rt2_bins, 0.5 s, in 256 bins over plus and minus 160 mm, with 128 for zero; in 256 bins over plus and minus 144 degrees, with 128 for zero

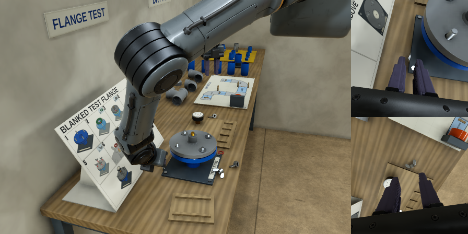R 330 -358 215, 0 0 -100, -84 -55 0, 35. L 392 163 65, 0 -72 -70, -100 0 0, 18. Base. Camera 74 893 636, 29 -84 -45, -95 -32 -3

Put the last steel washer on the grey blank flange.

0 132 101 128 128 128 130 160 128 128 128 128 128 128 206 128 128 128
